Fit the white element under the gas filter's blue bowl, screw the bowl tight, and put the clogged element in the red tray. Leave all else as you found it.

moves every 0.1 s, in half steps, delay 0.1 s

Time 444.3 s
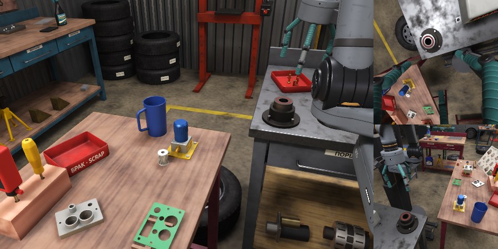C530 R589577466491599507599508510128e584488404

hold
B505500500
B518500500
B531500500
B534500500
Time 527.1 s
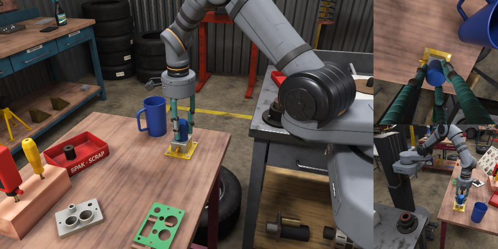C530 R495624450500600500455500589043e524512415

R500500500500608500500
R500500500500608502500
R500500500500606502500
R500500500500602500500
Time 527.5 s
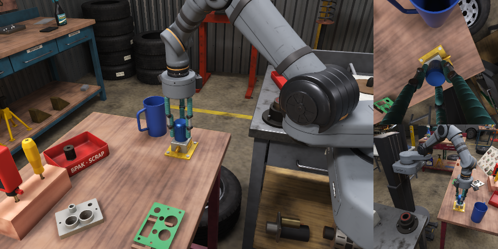C530 R495624450500600500535500594043e524514414

R500500500500584500500
R500500502500560502500
R500500502500532502500
hold
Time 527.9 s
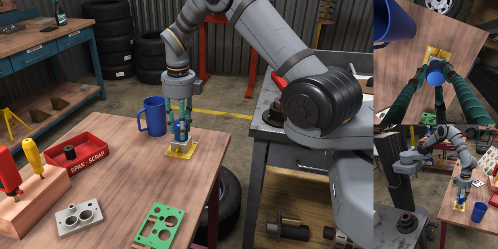C530 R495624450500600500579500561044e524515413

hold
R500500500500498500510
R500500500500490500500
R500500500500466502500
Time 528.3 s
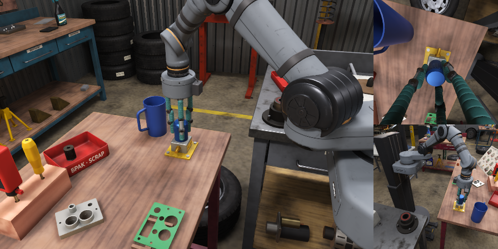C530 R495624450501600500580500561047e524515413

R500500500500438502500
R500500500500412500500
R498500500500398500500
R500500500500392500500
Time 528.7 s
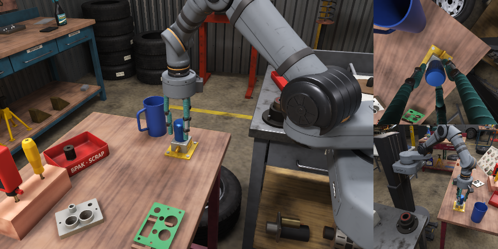C530 R495624450500600500538500593054e524514414

R500500500500392500500
R500500500500392500500
R500500500500392500500
R500500500500392500500
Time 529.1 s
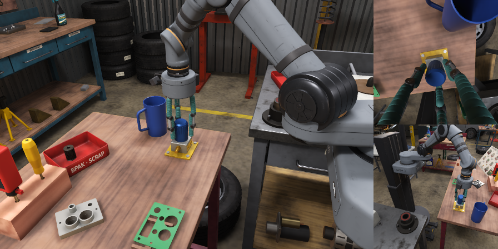C530 R495624450500600500457500590054e524512416

R500500500500392500500
R500500500500392500500
R500500500500392500500
R500500500500392500500
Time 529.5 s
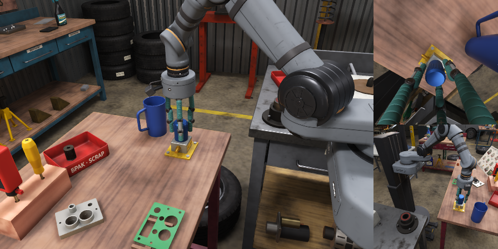C530 R495624450500600500404500529054e524511418

R500500500500392500500
R500500500500392500500
R500500500498392500500
R500500500498392500500
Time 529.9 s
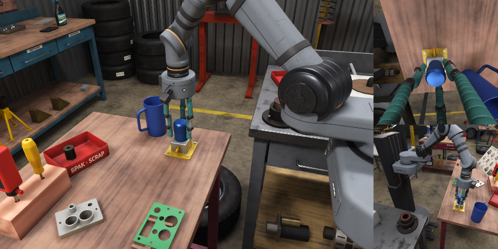C530 R495624450500600501414500449054e524509420

R500500500500392500500
R500500500500392500500
R500500500500392500500
R500500500500392500500
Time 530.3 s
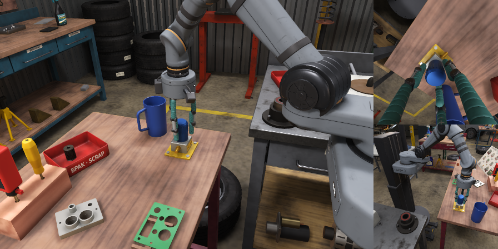C530 R495624450500600500470500405054e525509421

R500500500500392500500
R500500500500392500500
R500500500500392500500
R500500500500392500500
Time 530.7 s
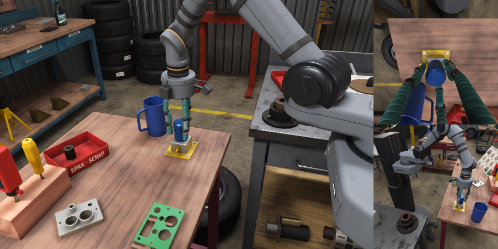C530 R495624450500600500559500419054e526508423

R500500500500392500500
R500500500500392500500
R500500500500394500484
R498500500500404500500
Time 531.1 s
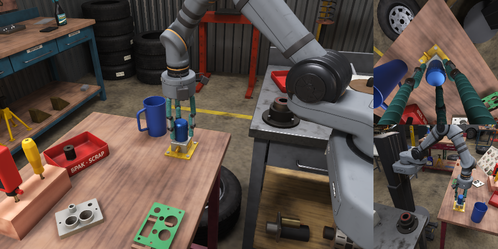C530 R495624450500600500599500489054e527508425

R498500500500426500500
R500500500500488500500
R498500500500550500500
R498500500500588500500
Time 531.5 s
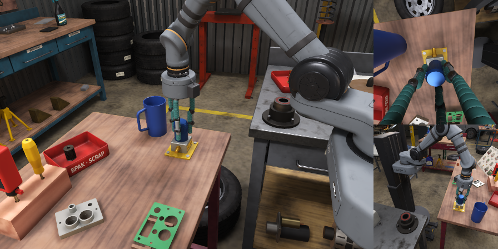C530 R495624450500600500597500525044e528508425

R498500500500604500493
R498500500500608500500
R498500500500608500500
R498500500500610500500
